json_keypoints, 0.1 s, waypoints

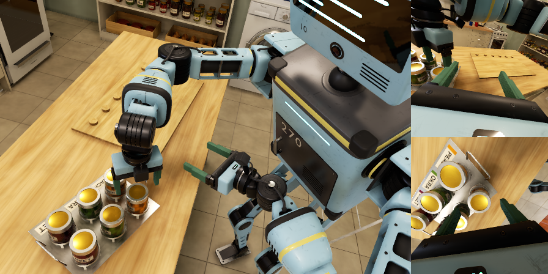R 570 -107 125, -1 -3 -100, -100 8 1, 90. L 406 -82 200, 42 -89 -17, -91 -42 0, 92. Base. Camera 724 336 786, -44 -57 -70, -87 47 16
{"right": {"points": [570.9, -103.0, 244.9, 624.5, -111.1, 124.5, 514.6, -101.9, 125.5]}, "left": {"points": [355.9, 25.4, 220.1, 355.2, -105.4, 199.5, 456.6, -58.1, 199.7]}, "base": [0.0, 0.0, 0.000]}

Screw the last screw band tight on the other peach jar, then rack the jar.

{"right": {"points": [568.1, -120.3, 288.7, 622.4, -127.6, 168.6, 512.5, -118.3, 168.9]}, "left": {"points": [356.5, 25.2, 220.5, 355.6, -105.7, 200.2, 457.1, -58.5, 200.0]}, "base": [0.5, 0.4, 0.000]}
